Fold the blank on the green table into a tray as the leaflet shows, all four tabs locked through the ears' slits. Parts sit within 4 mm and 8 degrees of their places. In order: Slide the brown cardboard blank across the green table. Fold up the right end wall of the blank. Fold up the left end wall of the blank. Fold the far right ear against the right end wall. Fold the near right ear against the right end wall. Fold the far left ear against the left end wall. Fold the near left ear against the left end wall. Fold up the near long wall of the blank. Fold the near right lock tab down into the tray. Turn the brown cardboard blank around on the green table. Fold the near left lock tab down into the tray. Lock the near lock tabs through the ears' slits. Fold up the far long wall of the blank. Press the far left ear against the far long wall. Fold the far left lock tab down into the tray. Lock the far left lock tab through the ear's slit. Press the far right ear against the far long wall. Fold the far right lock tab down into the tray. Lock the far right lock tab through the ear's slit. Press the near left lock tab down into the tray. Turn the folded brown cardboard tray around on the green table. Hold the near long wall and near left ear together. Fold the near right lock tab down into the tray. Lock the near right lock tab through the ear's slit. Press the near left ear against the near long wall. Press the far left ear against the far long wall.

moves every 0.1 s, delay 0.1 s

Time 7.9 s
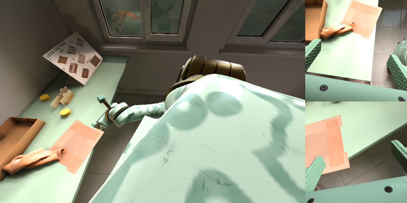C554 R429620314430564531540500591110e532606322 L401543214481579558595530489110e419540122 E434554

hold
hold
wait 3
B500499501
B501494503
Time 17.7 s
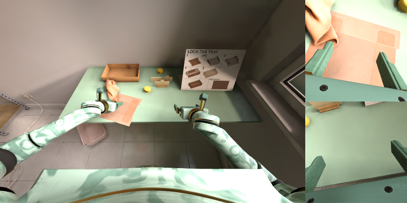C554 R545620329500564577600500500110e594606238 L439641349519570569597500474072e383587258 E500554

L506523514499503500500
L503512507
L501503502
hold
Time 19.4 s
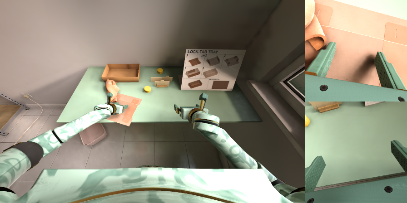C554 R545620329500564577600500500110e594606238 L445657355520571568596500471065e394594263 E500554

L534503492499494499500
L537503491499493499500
L538503490499493499500
L537503491499493499500
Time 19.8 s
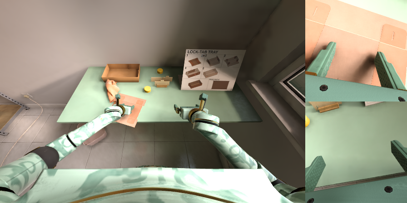C554 R545620329500564577600500500110e594606238 L457657352514571569598500479065e404602261 E500554

L537504491500493499500
L538504491499494499500
L538504490498494499500
L537504490499494499500
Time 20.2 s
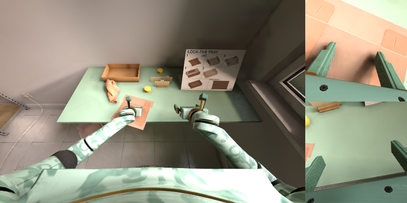C554 R545620329500564577600500500110e594606238 L472657349507570571599500489064e419608259 E500554

L537505490499493500500
L537505491499493500500
L537505490499494500500
L536505491499494500500
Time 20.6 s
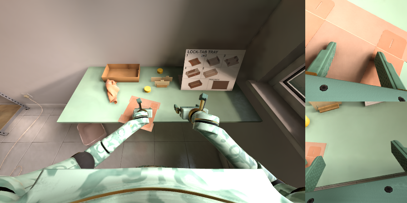C554 R545620329500564577600500500110e594606238 L487657346501570571600500499065e434611258 E500554

L530505492499494500500
L523505493499495500500
L512505496
hold
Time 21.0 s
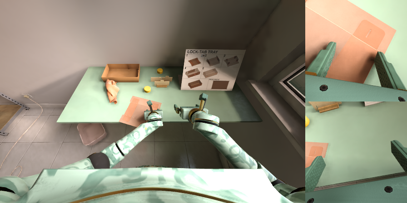C554 R545620329500564577600500500110e594606238 L500657343495570571600500507065e448610257 E500554

hold
hold
L496490500497497497500
L490478501495493496500
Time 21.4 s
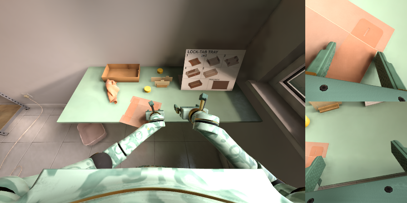C554 R545620329500564577600500500110e594606238 L500657342494570571600501508066e449610257 E500554

L482479504494489495500
L477491503493487494503
L475497504493485494500
L475499504493485494500e501499505
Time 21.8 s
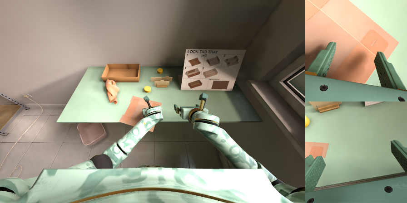C554 R545620329500564577600500500110e594606238 L494650343490576564597495522068e451610255 E500554

L475499504493485494500e501498507
L475498505492485494500e504497506
L476498504492486494500e503497508
L476498504493486494503e499497510
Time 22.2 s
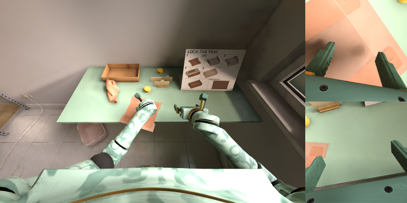C554 R545620329500564577600500500110e594606238 L483650345484584552590490543068e452610257 E500554

L476499504493485495500e500496510
L476499504493485495500
L476499504493485494500
L476500503492485494500
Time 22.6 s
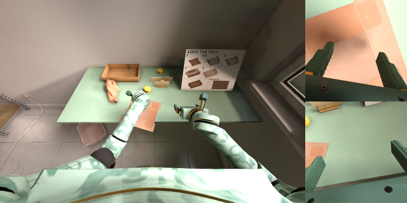C554 R545620329500564577600500500110e594606238 L473650347481590540577489563071e452608261 E500554

L477501503492486494500
L477503504493486494503
L477504504493485495500
L477504503493485495500
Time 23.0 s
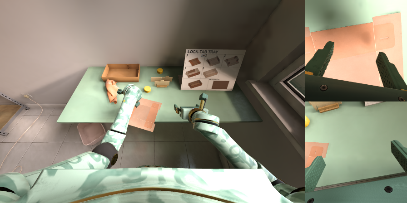C554 R545620329500564577600500500110e594606238 L462651348483595525561490579074e454606266 E500554

L478503504493486494500
L478503504493486494500
L478503504493486495500
L480503503493487495500
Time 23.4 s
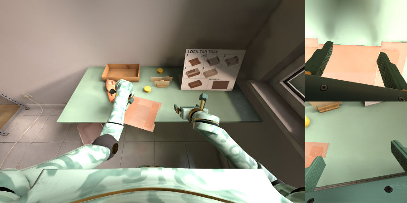C554 R545620329500564577600500500110e594606238 L453653350487598511542495591074e453602273 E500554

L487502502496492497500
L496500501499497499500
hold
hold
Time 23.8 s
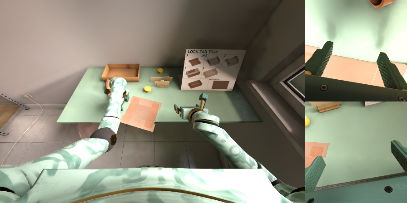C554 R545620329500564577600500500110e594606238 L447654351490599503530500596074e452599277 E500554

hold
hold
L499506496500500500504
L499512493500500500506
